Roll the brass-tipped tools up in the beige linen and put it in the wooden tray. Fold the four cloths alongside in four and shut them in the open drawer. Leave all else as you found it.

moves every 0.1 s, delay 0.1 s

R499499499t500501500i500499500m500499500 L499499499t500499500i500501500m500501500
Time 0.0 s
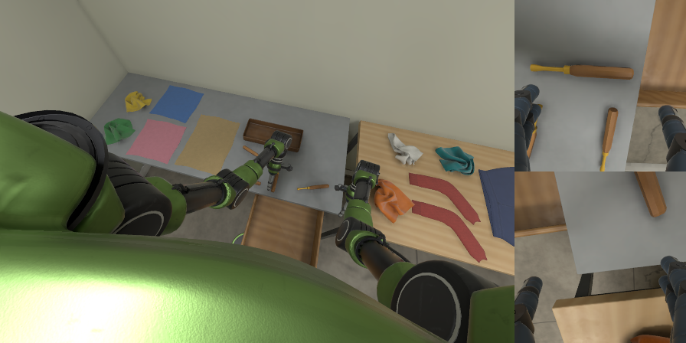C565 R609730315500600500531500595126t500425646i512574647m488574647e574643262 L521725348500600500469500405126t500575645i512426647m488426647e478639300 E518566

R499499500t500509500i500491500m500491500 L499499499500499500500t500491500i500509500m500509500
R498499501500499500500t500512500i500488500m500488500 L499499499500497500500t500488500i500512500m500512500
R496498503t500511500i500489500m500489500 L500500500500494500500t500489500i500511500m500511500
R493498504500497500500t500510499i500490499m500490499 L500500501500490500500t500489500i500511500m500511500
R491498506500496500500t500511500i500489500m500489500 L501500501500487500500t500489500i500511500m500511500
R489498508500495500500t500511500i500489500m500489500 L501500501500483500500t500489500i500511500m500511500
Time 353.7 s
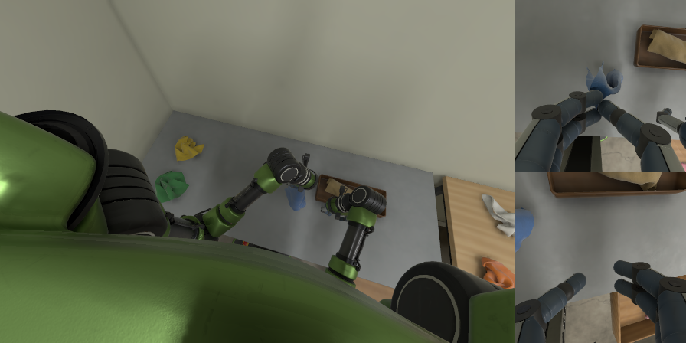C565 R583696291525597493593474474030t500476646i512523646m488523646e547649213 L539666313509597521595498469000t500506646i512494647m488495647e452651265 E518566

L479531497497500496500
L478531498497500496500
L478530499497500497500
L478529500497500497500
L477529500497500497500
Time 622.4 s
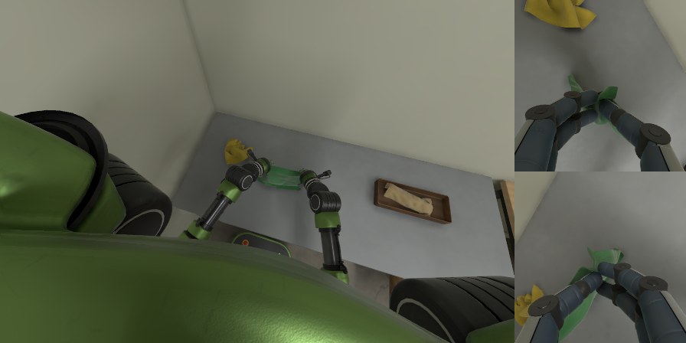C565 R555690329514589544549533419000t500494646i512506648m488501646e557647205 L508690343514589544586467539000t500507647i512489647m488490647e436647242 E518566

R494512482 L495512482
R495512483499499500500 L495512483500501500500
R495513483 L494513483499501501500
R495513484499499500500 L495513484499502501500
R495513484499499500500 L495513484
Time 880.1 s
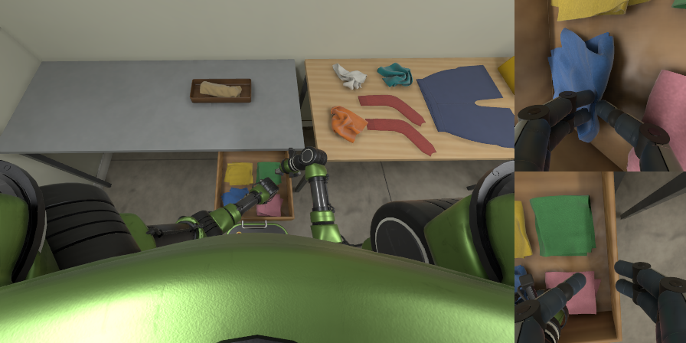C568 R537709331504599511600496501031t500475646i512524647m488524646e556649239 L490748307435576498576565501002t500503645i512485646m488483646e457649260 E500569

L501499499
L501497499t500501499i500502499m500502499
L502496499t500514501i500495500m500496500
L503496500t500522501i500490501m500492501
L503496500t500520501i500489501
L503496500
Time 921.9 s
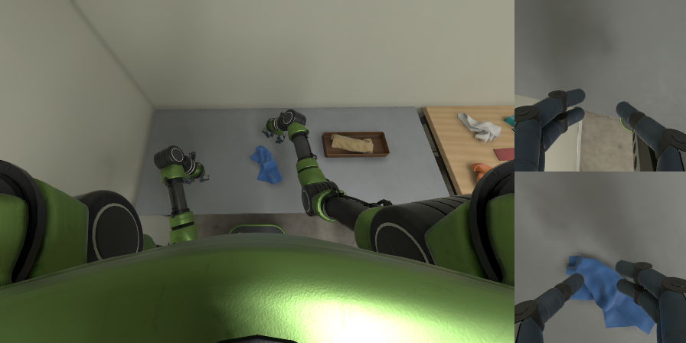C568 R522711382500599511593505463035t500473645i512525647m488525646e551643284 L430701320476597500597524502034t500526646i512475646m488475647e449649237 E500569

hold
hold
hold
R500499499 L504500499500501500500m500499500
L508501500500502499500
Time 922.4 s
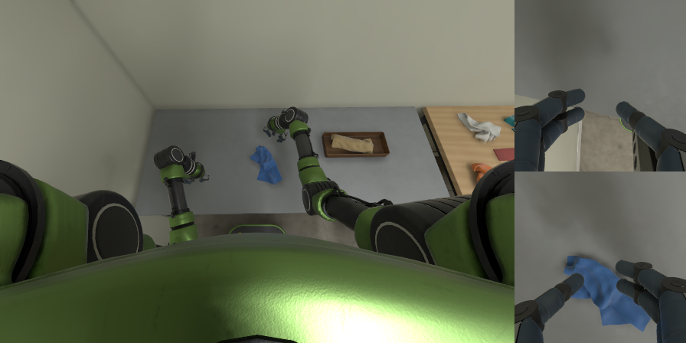C568 R524709382500599511593504463035t500473645i512525647m488525646e551643284 L430701320476597500597524502034t500526646i512475646m488475647e449649237 E500569

L516503502500504499500
L524504504500506498500
L532506506500509498500
L537507507500511497500
L540507507499513496500
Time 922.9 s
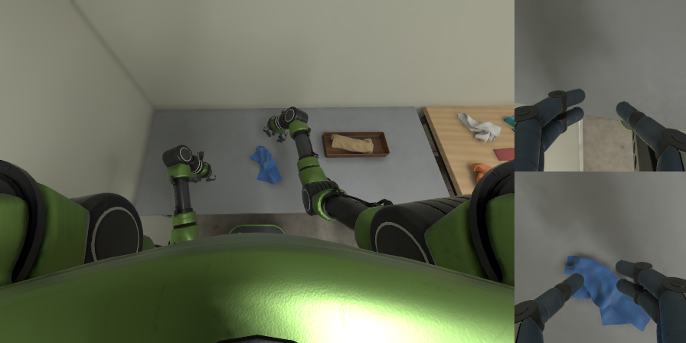C568 R524709382500599511593504463035t500473645i512525647m488525646e551643285 L440704322478598502597522492035t500526646i512475646m488475647e447649237 E500569

L540506508499515496500
L540506508499516496500
L541506509499516496500
L541506510499516495500
L541506510498516495500
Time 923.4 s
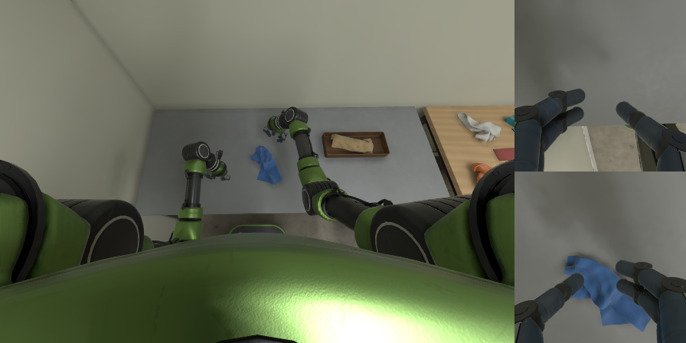C568 R523709382500599511593504463035t500473645i512525647m488525646e551643284 L455706326483599504595517472035t500526646i512475646m488475647e445650241 E500569

L540506510498516495500
L540506510498516496500
L540507510499517496500
L540508510499517495500
L540509509499516495500
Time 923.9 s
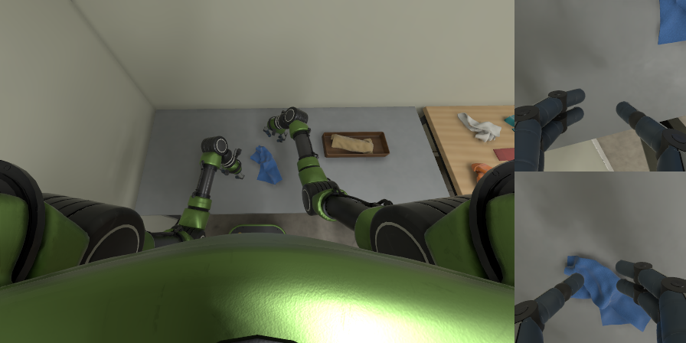C568 R523709382500599511593504463035t500473645i512525647m488525646e551643284 L472709330490599504586511450035t500526646i512475646m488475647e445650251 E500569

L539509510498516496500
L539511510498516497500
L539513510498516497500
L538515509498515497500
L537516509498515497500
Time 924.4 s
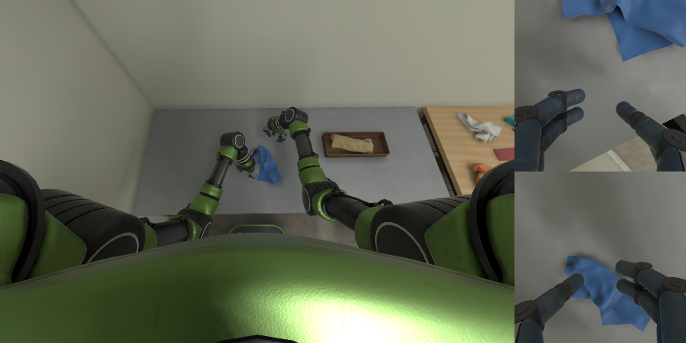C568 R523709382500599511593504463035t500473645i512525647m488525646e551643284 L489714335496600503572505431035t500526646i512475646m488475647e450649262 E500569

L537518509498515498500
L536518509498514498500
L533518508499513498500
L528516506499512498500
L521512504499509498500
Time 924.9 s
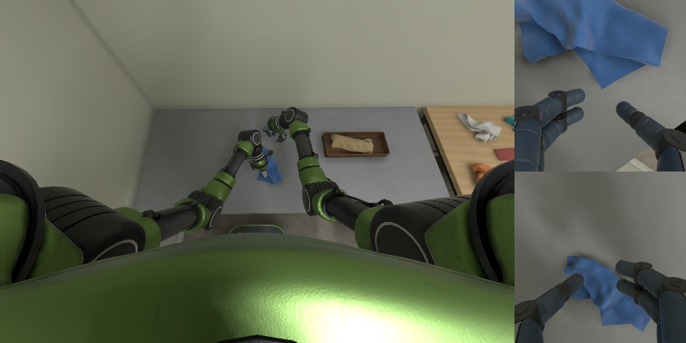C568 R523709382500599511593504463035t500473645i512525647m488525646e551643284 L504722339499600501557501418035t500526646i512475646m488475647e458645276 E500569

L514508503499506499500
hold
L503502500
hold
hold
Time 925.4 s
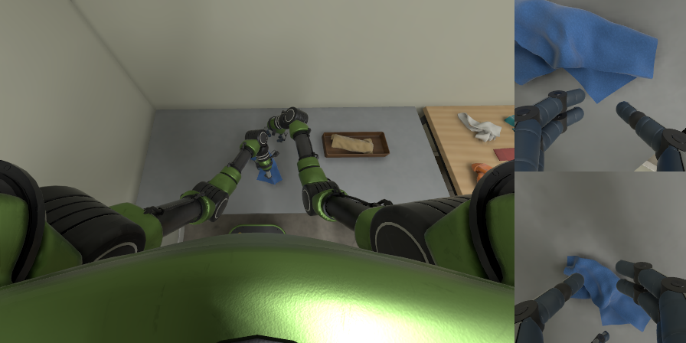C568 R523709382500599511593504463035t500473645i512525647m488525646e551643284 L509725340500600500551500414035t500526646i512475646m488475647e462642282 E500569

hold
R502499498 L499500499
R505500498 L499501499
R510501496500501500500 L500504499
R514501495500502500500 L500506499
R519502493500503501500 L500509499
R523503492500504501500 L500510499
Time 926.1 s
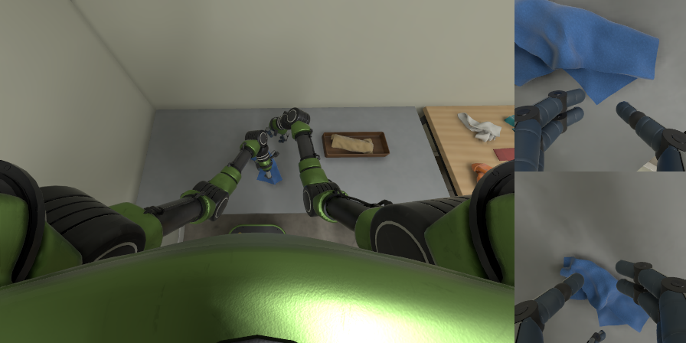C568 R527709381500599511593504462035t500473645i512525647m488525646e552644282 L509727340500600500551500414035t500526646i512475646m488475647e463642283 E500569

R525503492500504501500 L500511499
R525503492500504500500 L500511499
R526503492500504500500 L500512500
R526503492500503500500 L500512500
R526503492500503500500 L499512499
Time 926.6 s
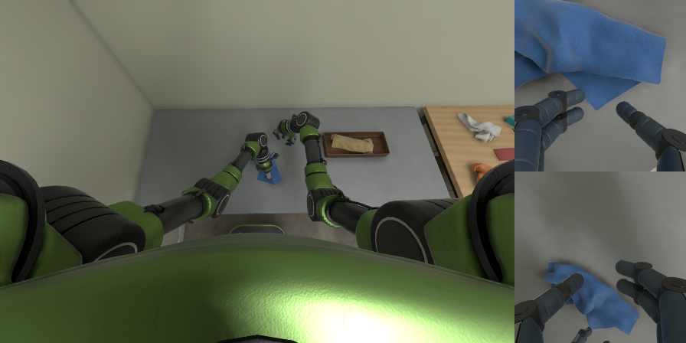C568 R536711378499599511590505458035t500473645i512525647m488525646e554645279 L509731340500600500551500414035t500526646i512475646m488475647e463641285 E500569

R525503491500504500500 L499511499
R525503491500504500500 L500511499
R525502492500504500500 L500511500501501499500
R525503492500503500500 L500511499
R525503492500504500500 L499511499
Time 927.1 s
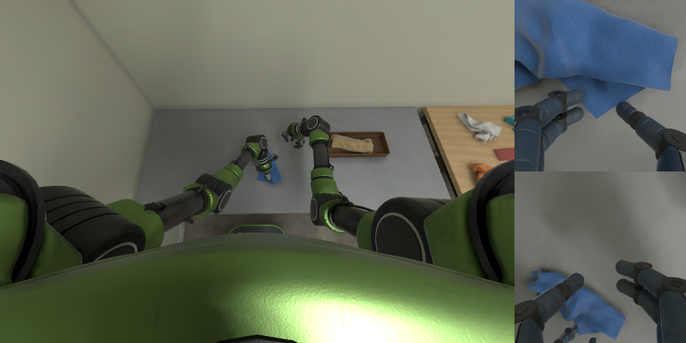C568 R547712375500599511588505453035t500473645i512525647m488525646e557646275 L509736340500600500551500414035t500526646i512475646m488475647e465639288 E500569

R524503493 L500510499500500500500
R521502494500503500500 L500509499
R516501495 L500507499
R510501495500502500500 L499504499
R505500497 L499502499
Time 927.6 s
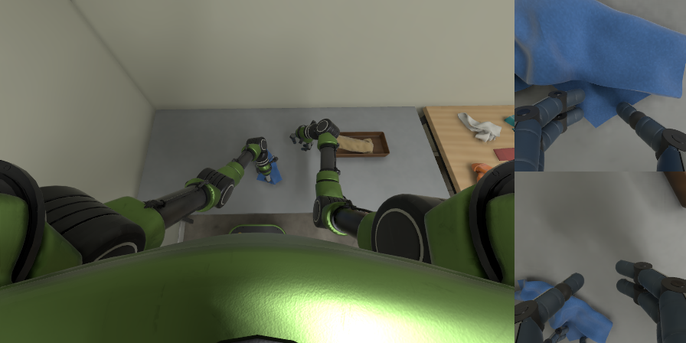C568 R557714373499599511586506449035t500473645i512525647m488525646e559647273 L509741340500600500551500414035t500526646i512475646m488475647e467637292 E500569

hold
hold
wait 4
R499499498
hold
hold
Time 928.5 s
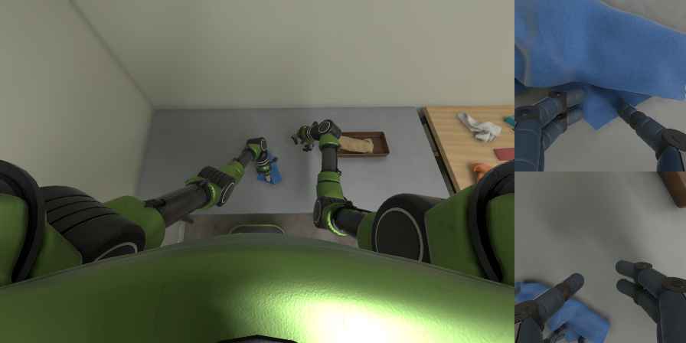C568 R558714372500599511585506448035t500473645i512525647m488525646e559647272 L509742340500600500551500414035t500526646i512475646m488475647e467636292 E500569

R499499499
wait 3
L499500499
L499501499
L499502499
R499499499 L499502499
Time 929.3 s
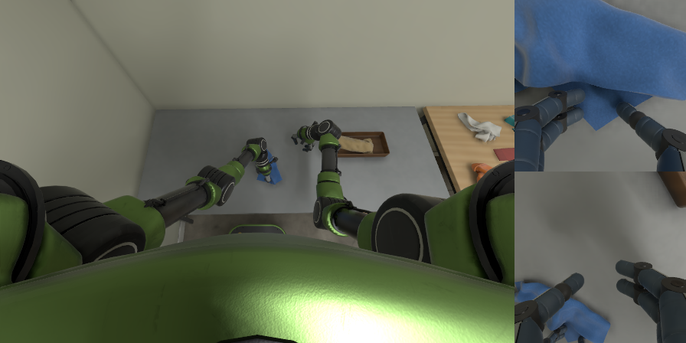C568 R558714372500599511585506448035t500473645i512525647m488525646e559647272 L509742340500600500551500414035t500526646i512475646m488475647e468636293 E500569

L499502499
hold
L499502498i500499500
Lm500499500
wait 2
Lt500495500i500504500m500505500
hold
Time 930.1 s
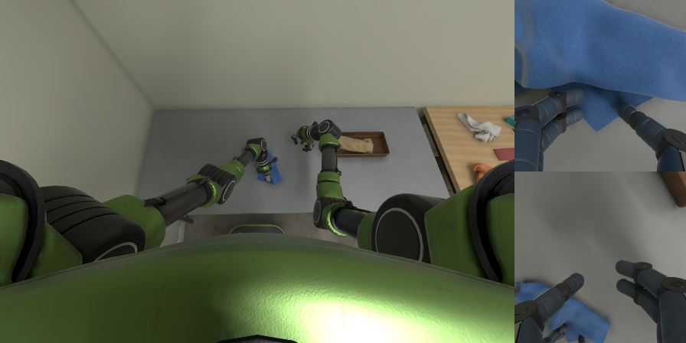C568 R558714372500599511585506448035t500473645i512525647m488525646e559647273 L509743341500600500551500414035t500526645i512475646m488474646e468635294 E500569

L499501499i500504500
Lt500496500i500504500m500504500
Lt500496500i500504500m500504500
Lt500496500i500504500m500504500
Lt500496500i500504500m500504500
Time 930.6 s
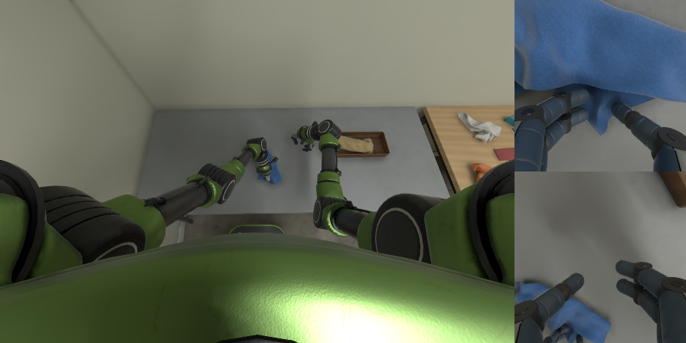C568 R558714372500599511585506448035t500473645i512525647m488525646e559647272 L509743341500600500551500414023t500520645i512480646m488481646e468635294 E500569

Lt500496500i500504500m500504500
Lt500496501i500504501m500504501
Lt500496501i500504501m500504501
Lt500496500i500504500m500504500
L498502497t500495500i500506500m500505500
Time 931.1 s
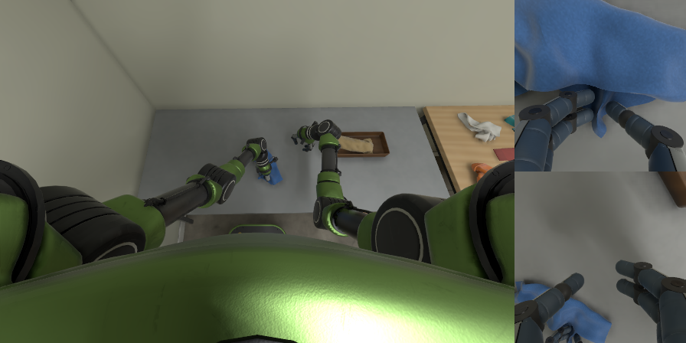C568 R558714372500599511585506448035t500473645i512525647m488525646e559647272 L509743341500600500551500414011t500514645i512486647m488486647e468635294 E500569

Lt500495500i500506500m500505500
Lt500496500i500505500m500505500
Lt500496500i500505500m500505500
L499501498t500499500i500506500m500506500
hold
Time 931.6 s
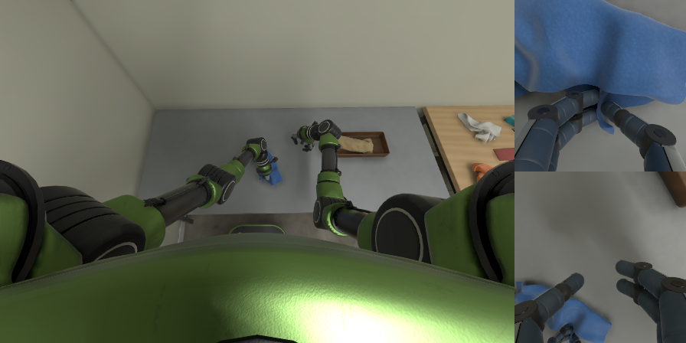C568 R558714372500599511585506448035t500473645i512525647m488525646e559647272 L509742341500600500551500414001t500509646i512491647m488491647e468635294 E500569

Lt500496498i500504498m500504498
L499502497t500491497i500506497m500506497
Lt500488495i500508496m500508496
L499501497
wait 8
L498502498
hold
hold
L499501497
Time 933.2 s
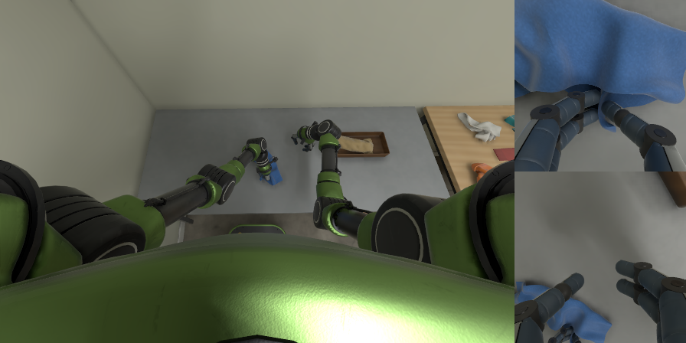C568 R558714372500599511585506448035t500473645i512525647m488525646e559647272 L509742341500600500551500414001t500510646i512492647m488492647e468635294 E500569

hold
hold
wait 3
L498502498
hold
hold
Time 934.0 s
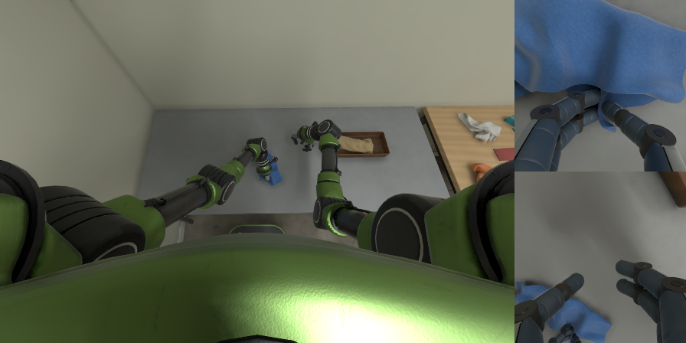C568 R558714372500599511585506448035t500473645i512525647m488525646e559647272 L509742341500600500551500414001t500510646i512492647m488492647e468635294 E500569

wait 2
L499499499
L499499498
hold
L499495497
L500491497
